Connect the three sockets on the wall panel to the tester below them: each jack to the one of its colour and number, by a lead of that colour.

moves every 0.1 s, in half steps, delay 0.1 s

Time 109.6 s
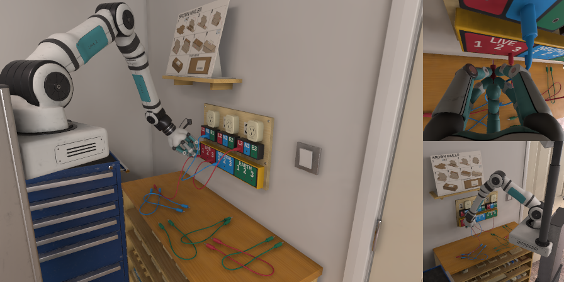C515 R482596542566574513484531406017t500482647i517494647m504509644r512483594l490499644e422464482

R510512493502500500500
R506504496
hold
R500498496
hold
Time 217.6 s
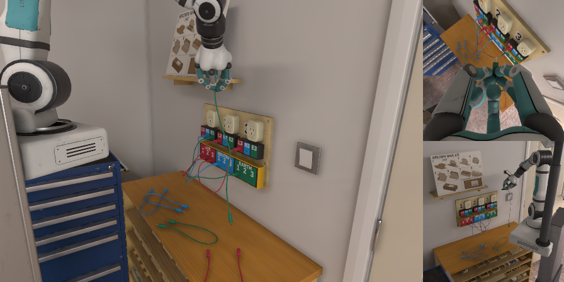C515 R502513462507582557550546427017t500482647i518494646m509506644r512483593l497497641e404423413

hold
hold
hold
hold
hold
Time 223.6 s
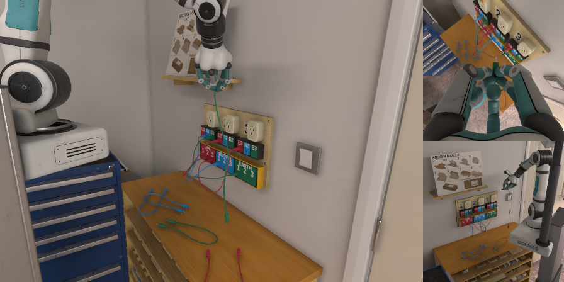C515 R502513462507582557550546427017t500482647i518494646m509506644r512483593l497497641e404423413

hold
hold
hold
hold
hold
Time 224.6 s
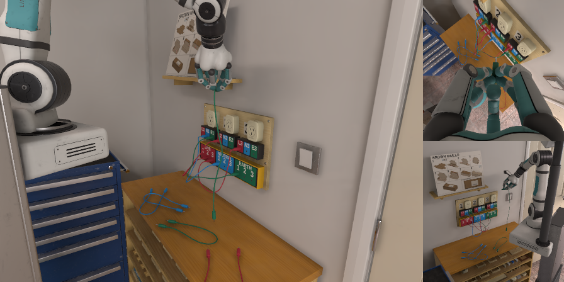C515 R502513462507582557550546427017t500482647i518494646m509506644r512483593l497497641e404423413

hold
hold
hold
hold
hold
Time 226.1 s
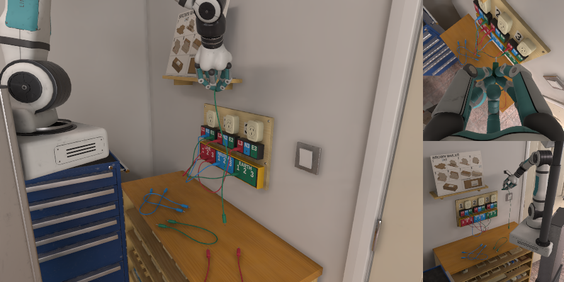C515 R502513462507582557550546427017t500482647i518494646m509506644r512483593l497497641e404423413

hold
hold
hold
hold
hold
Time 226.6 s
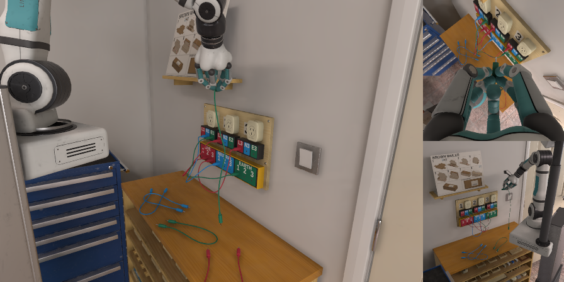C515 R502513462507582557550546427017t500482647i518494646m509506644r512483593l497497641e404423413

hold
hold
hold
hold
hold
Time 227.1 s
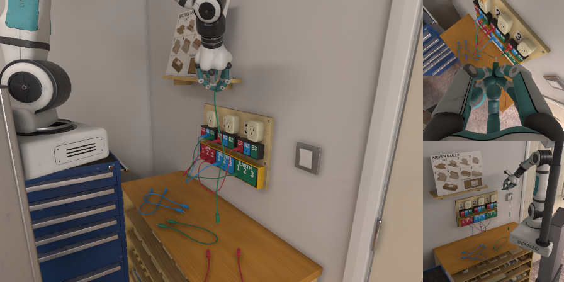C515 R502513462507582557550546427017t500482647i518494646m509506644r512483593l497497641e404423413

hold
hold
hold
hold
hold
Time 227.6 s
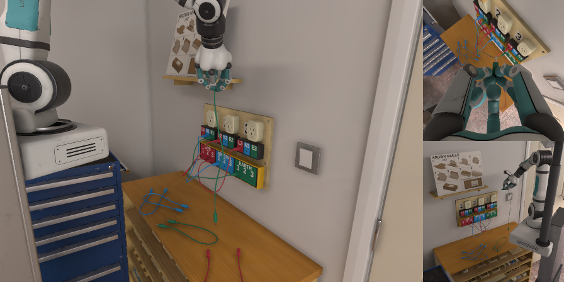C515 R502513462507582557550546427017t500482647i518494646m509506644r512483593l497497641e404423413

R506500496502500500500
R510502493
R512502493
R514502493500500502500
R523506489502500504500
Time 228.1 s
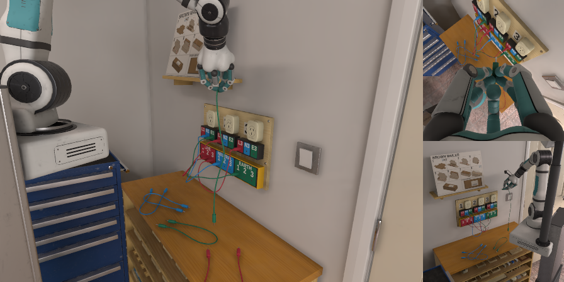C515 R504514461507582557550547427017t500482647i518494646m509506644r512483593l497497641e406423413

R535510484504500504500
R551514477504500504500
R560516472504500504500
R572520465506500502500
R580522463508498501500
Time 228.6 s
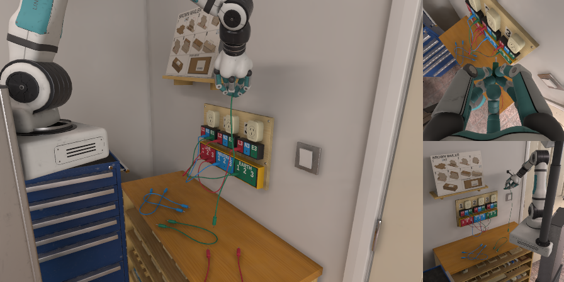C515 R517518456504580560548551429017t500482647i518494646m509506644r512483593l497497641e419426413

R586524461508496499500
R588526458510496497500
R582528461510498495500
R570532468512500495500
R549546481514510493500
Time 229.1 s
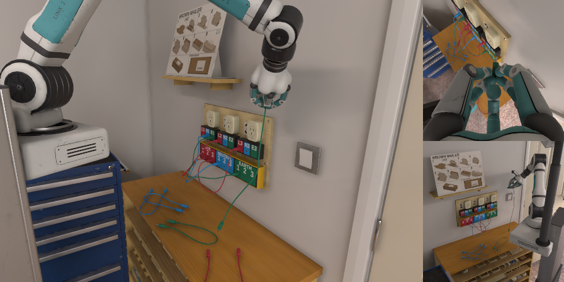C515 R540525446503574567551557435017t500482647i518494646m509506644r512483593l497497641e443437409

R526562494514520493500
R491562511510526495500
R460556527506528500500
R440552538500530500500
R431558542496530502500
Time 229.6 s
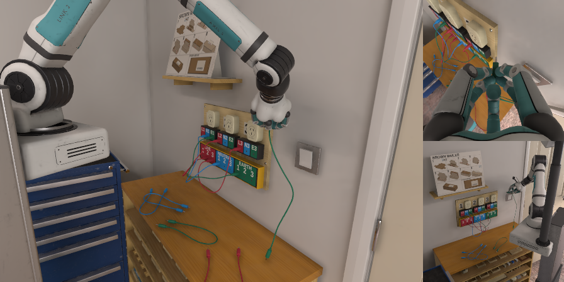C515 R541541448519567572539562432017t500482647i518494646m509506644r512483593l497497641e448440408

R429562545492528504500
R431564544490528507500
R433568542493528508500
R438572540497526512500
R446576537503528516500
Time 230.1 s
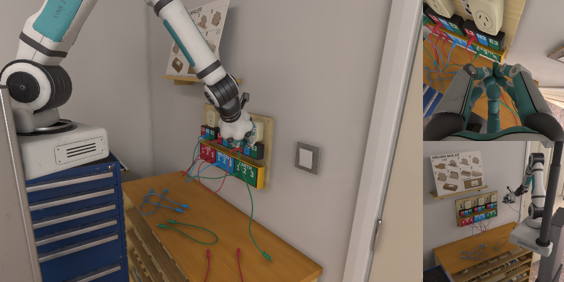C515 R523560460533573560515559420017t500482647i518494646m509506644r512483593l497497641e440434415

R456578533509530517500
R464576528513530519500
R474574526515530517500
R484568525513528511500
R492558529510522507500
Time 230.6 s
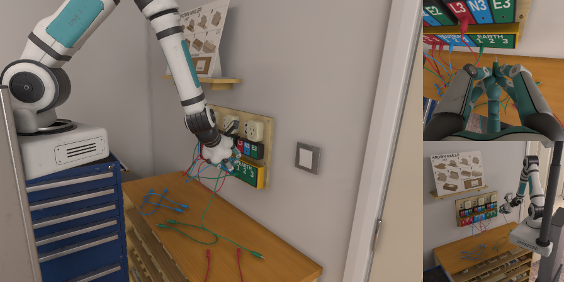C515 R513581468537573557482566427017t500482647i518494646m509506644r512483593l497497641e449441423

R502542526506514504500
R511528523
R516522525502502500500
R518522527504500498500
R518526531
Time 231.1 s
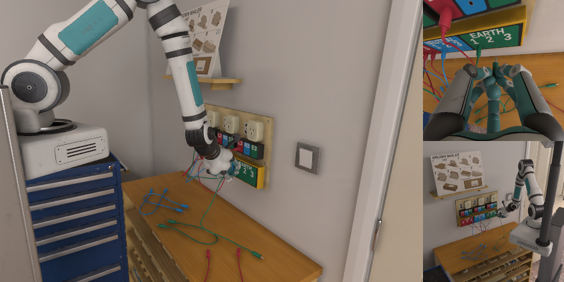C515 R516592476540572557474568432017t500482647i518494646m509506644r512483593l497497641e457450430

R516528531502500496500
R510524525
R503516518502500498500
R501510510
R500506506
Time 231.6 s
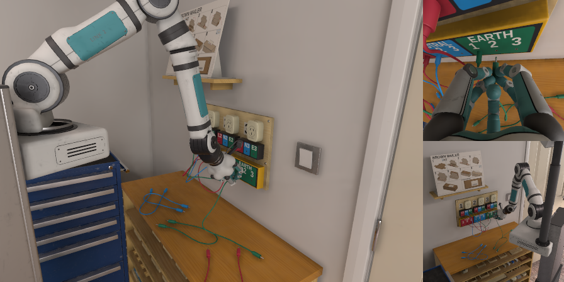C515 R519599483541570558476570433017t500482647i518494646m509506644r512483593l497497641e462458435

R500502502
hold
hold
R500498500500502498500
R504500502
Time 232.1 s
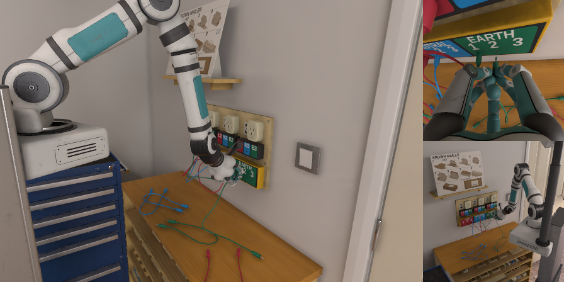C515 R520599484542570558476570433017t500482647i518494646m509506644r512483593l497497641e463459436

R504500504
R506498504
R508498503
R508498505
R508496505
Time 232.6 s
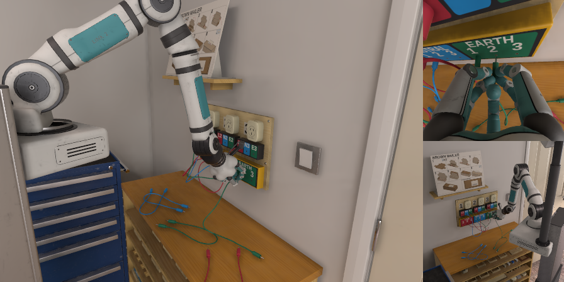C515 R522600485543570558476570433017t500482647i518494646m509506644r512483593l497497641e463460437

R506498504
R504498504
R506496506i499500501
Ri498500501
Ri498500501
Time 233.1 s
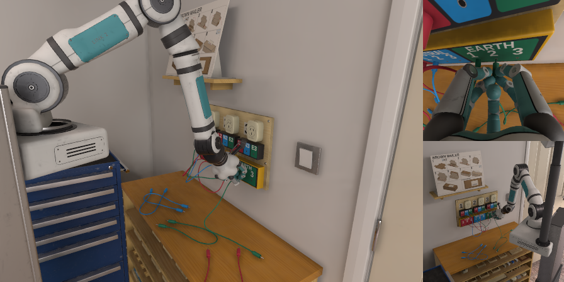C515 R523599486542570558476570433017t500482647i518494647m508507644r512483593l497498641e463460437

R504498502
Ri497500500
hold
R510496505
R517494509
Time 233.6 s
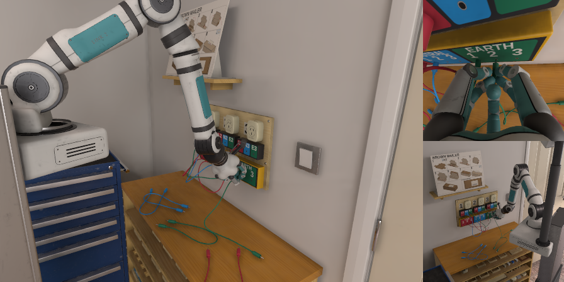C515 R523599486543570558476570433017t500482647i517495648m508508645r512483593l496498641e463460437

R519492511i501500499
R521490511i503499498
R525490512502500498500i503499498m488485487l517503486
R529492514i501500500m489483487
R531492516m489484488l518503487
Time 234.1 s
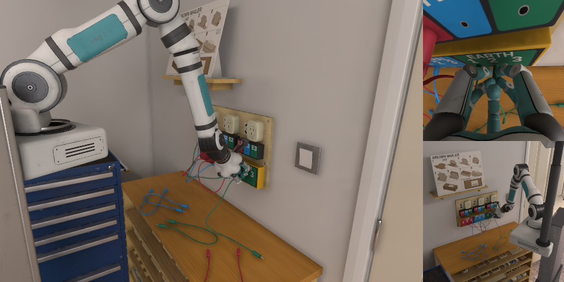C515 R526598488542570558476570433018t500482647i518494646m506511645r512483593l494501641e463460437

R531492516i499500501
R529496516
R525500516
R515504511
R506506506
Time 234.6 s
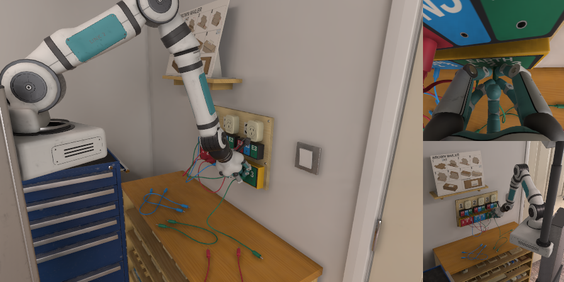C515 R527597488542570558476570433020t500482647i518494647m504514646r512483593l492504642e463461438

R500506500
R496504498
Rm488485488l517505487
R502498500
Rl515508488
hold
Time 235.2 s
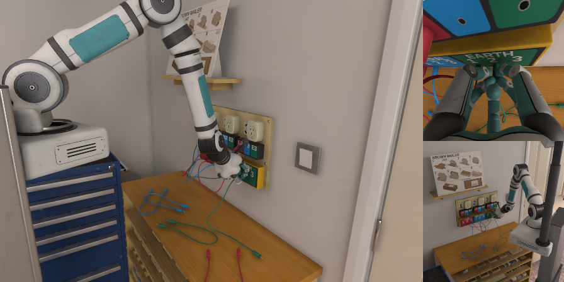C515 R526599487542569558476570433018t500482647i518494647m508509645r512483593l497499641e464461438

Rm499500497l497499502
Rm505507500l491497501
Rm506507500
Rm506507500l491497501
Rm502503501l491497504
Rm498499502l495498504
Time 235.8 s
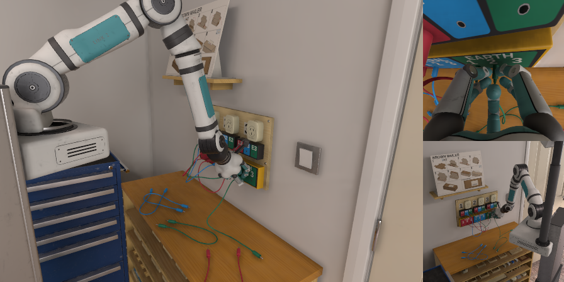C515 R526599488543569558476571433023t500482647i518494647m513516644r512483593l487496642e464461438

Rm496497502l498499503
hold
Rl501501501
Rm499499500
hold
hold
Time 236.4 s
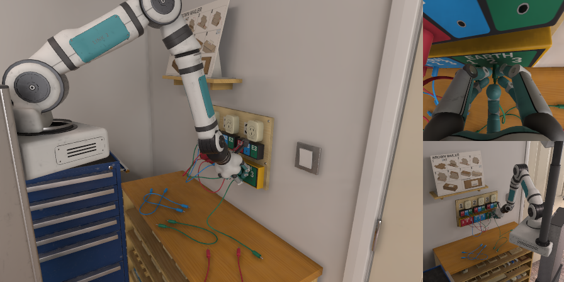C515 R526599488543569558476571433021t500482647i518494647m510513646r512483593l484495647e464461437

R494494494
R489488489
R487480479
R482472469
R479468459
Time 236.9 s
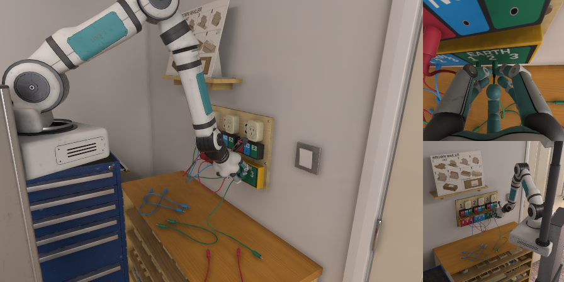C515 R524596484543569558476571433021t500482647i518494647m510513646r512483593l484495647e462458436

R483470453
R487476457500500502500
R491484458500502504500
R493492452497512512500
R493500444493524522500
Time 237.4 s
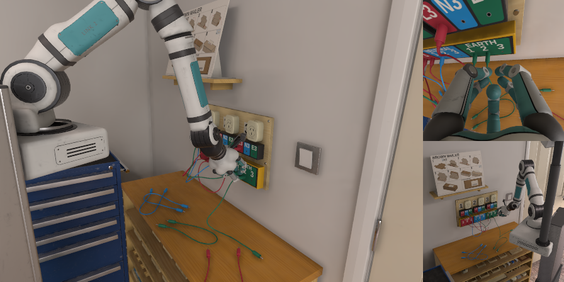C515 R521590472542570557473570434021t500482647i518494647m510513646r512483593l484495647e459451428

R495512448490534531500
R495522458486540535500
R496526466484542531500
R496526470482544527500
R496524472483540521500
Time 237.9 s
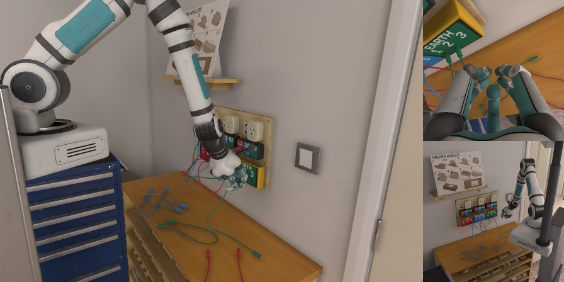C515 R520595460536587534434550443021t500482647i518494647m510513646r512483593l484495647e456448427

R497518476485534513500
R497516478487530509500
R497518476487532509500
R496524472482540507500
R496528468478546503500
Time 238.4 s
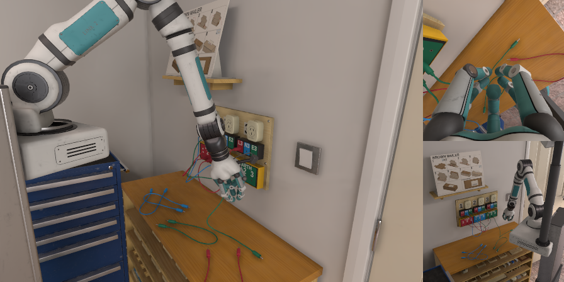C515 R519602452532594510413534463021t500482647i518494647m510513646r512483593l484495647e457450432

R496526470476546498500
R496526470478546493500
R496528468477546487500
R496532468477544483500
R496542474479538481500
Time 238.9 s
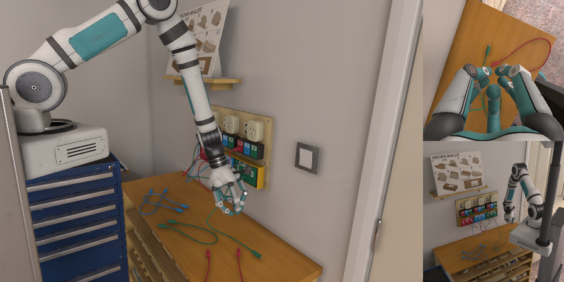C515 R519610443534591475406534496021t500482647i518494647m510513646r512483593l484495647e460458441

R499548480483530481500
R501548488489520487500
R502544494494510492500
R504540498
R506536502
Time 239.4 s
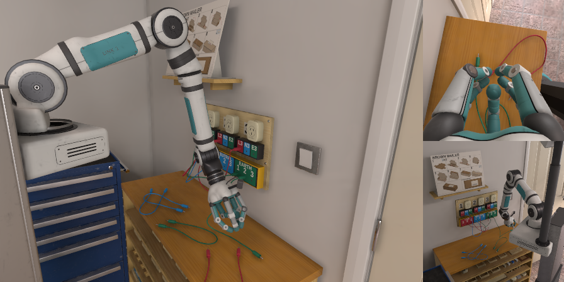C515 R520622439538582457412546511021t500482647i518494647m510513646r512483593l484495647e466473449

R512538507
R521544513
R529540520
R536530524
R531520520
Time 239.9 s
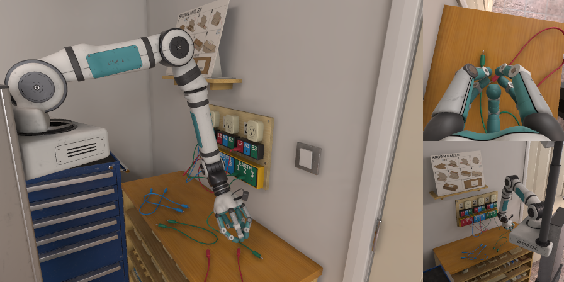C515 R526634443538582457412546510021t500482647i518494647m510513646r512483593l484495647e470485452

R525512514
R515504509
R508500505
hold
hold
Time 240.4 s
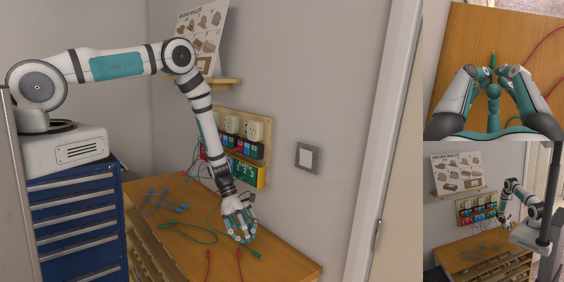C515 R531636446538582457412546511021t500482647i518494647m510513646r512483593l484495647e471491453

hold
R507502492
R515506483
R523514477
R525518476500502498500
R517522483
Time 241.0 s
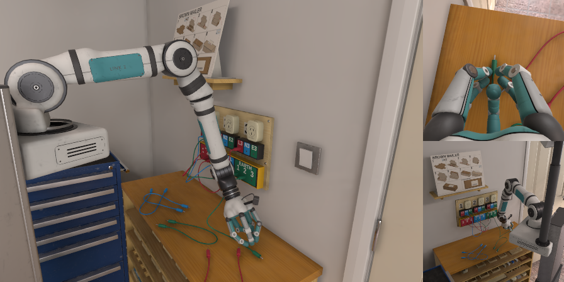C515 R535639443538582457412546511021t500482647i518494647m510513646r512483593l484495647e474495450

R504526494
R498522500
R496516502
R496508502
hold
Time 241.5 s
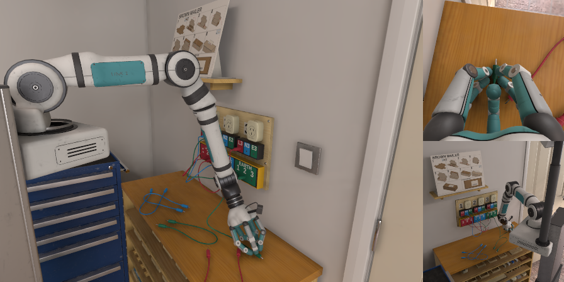C515 R537644441538582457412547511020t500482647i518494647m510512646r512483593l485494646e475500450

Rm497503501l497503501
Rm496505502l496504502
Rm490495499l508507499
Rm486487489l516509490
Rm488489489l514507490
Rm493495493l506505494
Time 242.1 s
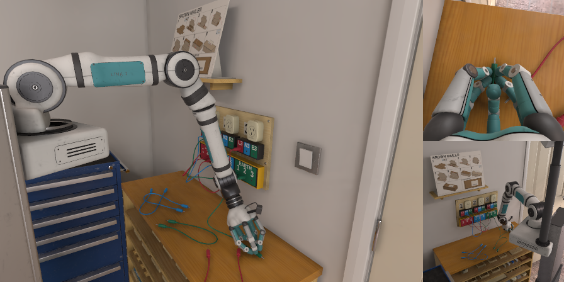C515 R536645442538582457412547511016t500482647i518494647m505507645r512483593l491497645e475500450

Rm493496495
Rl505506496
R498498498m494496496
hold
hold
hold
